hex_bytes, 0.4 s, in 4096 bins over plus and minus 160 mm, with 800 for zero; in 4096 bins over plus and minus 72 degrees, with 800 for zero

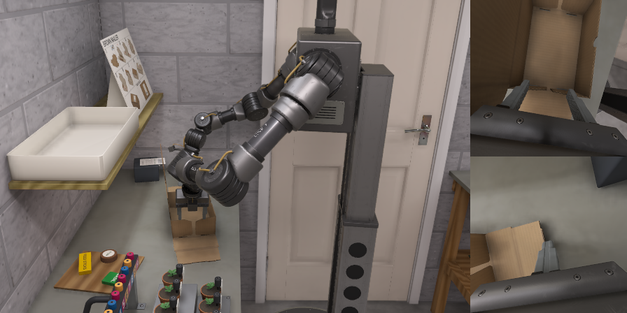R -232 838 1785, -32 93 -19, -19 13 97, 0. L -147 784 1402, -7 92 38, 99 3 11, 74. Camera 871, 0 37 93, 100 -1 0

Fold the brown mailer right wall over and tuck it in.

87F5F06969A78308A1FF67FA8017FE8008007FF4EC
